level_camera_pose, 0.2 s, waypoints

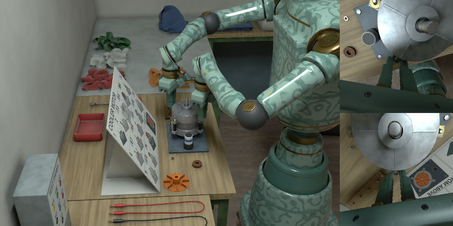R 0 829 1391, 1 100 -1, -48 0 -88, 14. L 114 829 1293, -1 100 1, 49 0 87, 14. Base. Camera 946, 0 53 85, 100 1 0
R500707598501600499452500412014 L528707573499600501549500587014 B500500500

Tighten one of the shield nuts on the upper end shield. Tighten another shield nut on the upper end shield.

R500707597501600499479500402014 L529707573500600501522499598014
